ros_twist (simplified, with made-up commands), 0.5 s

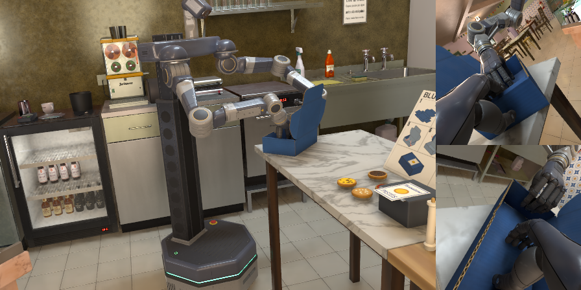R 484 -13 837, 1 0 -100, 12 99 0, 60, tips 16 7 125, 21 81 125, 4 84 125, -13 83 121, -27 85 109. L 495 138 857, -4 -45 -89, 8 89 -46, 5, tips 15 -41 123, 21 -61 125, 4 -61 123, -12 -61 121, -28 -68 109. Base. Camera 1131 -1536 1335, -53 80 -28, 85 53 -8

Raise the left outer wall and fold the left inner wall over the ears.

right_twist: {linear: {x: 0.000, y: 0.000, z: 0.000}, angular: {x: 0.00, y: 0.00, z: 0.00}}
right_gripper: {position: 0.039}
right_thumb: {thumb_x: 0.000, thumb_y: 0.009, thumb_z: -0.001}
right_index: {index_x: 0.000, index_y: -0.001, index_z: 0.001}
right_middle: {middle_x: 0.000, middle_y: -0.004, middle_z: 0.000}
right_ring: {ring_x: 0.000, ring_y: 0.000, ring_z: 0.000}
right_little: {little_x: 0.000, little_y: 0.000, little_z: 0.000}
left_twist: {linear: {x: -0.001, y: 0.000, z: 0.003}, angular: {x: -0.20, y: 0.01, z: -0.01}}
left_gripper: {position: 0.000}
left_thumb: {thumb_x: 0.000, thumb_y: 0.000, thumb_z: 0.000}
left_index: {index_x: 0.000, index_y: 0.000, index_z: 0.000}
left_middle: {middle_x: 0.000, middle_y: 0.000, middle_z: 0.000}
left_ring: {ring_x: 0.000, ring_y: 0.000, ring_z: 0.000}
left_little: {little_x: 0.000, little_y: 0.000, little_z: 0.000}
cmd_vel: {linear: {x: 0.000, y: 0.000}, angular: {z: 0.000}}
